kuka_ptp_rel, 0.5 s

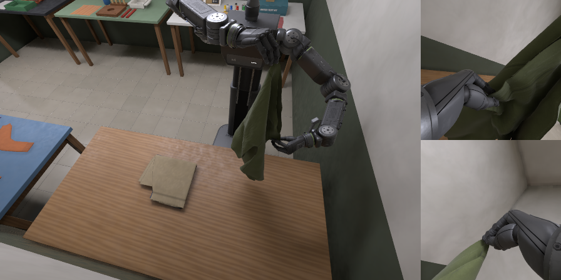R joints 137 12 -120 75 -129 -18 -93, 560 154 731, 30 73 -61, 23 57 79, 0, tips 12 37 104, 20 37 104, 4 44 107, -11 38 102, -23 40 92. L joints 50 58 -52 76 145 -54 -3, 571 235 377, -23 -93 -28, -97 24 0, 0, tips 13 -32 106, 20 -42 106, 2 -40 106, -11 -38 102, -23 -40 92. Torso joints 878. Base. Camera 1081 147 1045, -53 -21 -82, -31 95 -4

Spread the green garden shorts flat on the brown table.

; hold
